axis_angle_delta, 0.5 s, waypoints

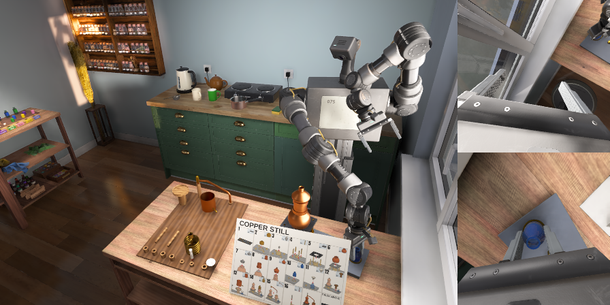R 588 72 50, 10 10 -99, 74 -68 0, 40. L 323 149 437, 22 55 -80, 9 -83 -55, 110. Base. Camera 1532 -152 1079, -82 -25 -51, -25 96 -7

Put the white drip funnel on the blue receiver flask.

right position: 0.0 -0.1 -0.2; rotation: -0.70 0.12 -0.71 0.1; gripper: 5.5
left position: 0.0 0.0 0.0; rotation: 0.43 0.90 -0.01 0.1
base: 0.0 0.0 0.0
